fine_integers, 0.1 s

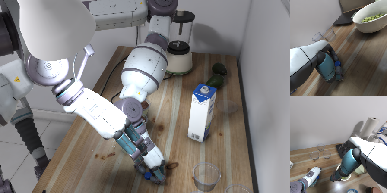R 666 237 311, -11 37 -92, 98 17 -5, 102, tips 22 -2 154, 30 119 155, 6 121 154. L 599 363 -1, -1 0 -100, -96 -26 0, 13, tips 24 -34 133, 26 -79 135, 8 -54 93. Camera 1114 0 815, -67 45 -60, 56 83 0
66598,23674,31150,-18103,-21309,-3036,10224,2164,-236,15410,2973,11946,15518,587,12111,15442,59899,36287,-57,24960,-19074,-106,1279,2404,-3352,13315,2610,-7895,13500,848,-5448,9322

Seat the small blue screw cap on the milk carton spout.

66605,23686,31148,-18106,-21308,-3037,9452,2162,31,15465,2973,11740,15569,585,11891,15443,59882,36302,-142,24953,-19076,-125,0,2504,-4028,13062,2711,-7290,13245,847,-5348,8927
